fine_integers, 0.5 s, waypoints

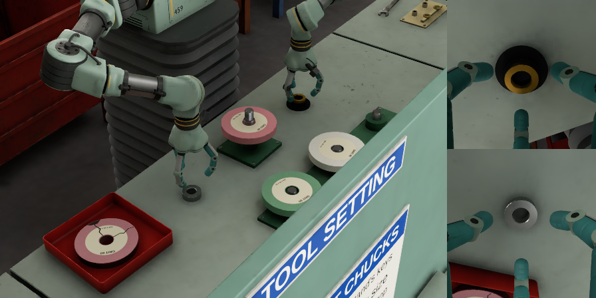R 409 -361 77, 0 0 -100, 96 -27 0, 68, tips 0 -42 147, 37 21 146, -36 21 147. L 393 144 49, 0 0 -100, 0 -100 0, 68, tips 0 43 147, 36 -21 147, -36 -21 146. Base. Camera 1380 -1381 1226, -51 61 -61, 78 63 -3
40941,-36114,7658,25009,18968,-27,6795,0,-4207,14660,3651,2080,14641,-3627,2085,14673,39276,14401,4889,-31400,-12,47,6757,0,4251,14657,3580,-2091,14652,-3576,-2086,14650,0,0,0

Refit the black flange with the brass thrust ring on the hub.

40933,-36093,7671,25010,18967,-31,6805,0,-4192,14588,3622,2145,14676,-3656,2111,14678,39251,14410,2244,-31404,-5,30,5078,0,3311,14661,2922,-1644,14657,-2918,-1638,14655,9,-3,-1
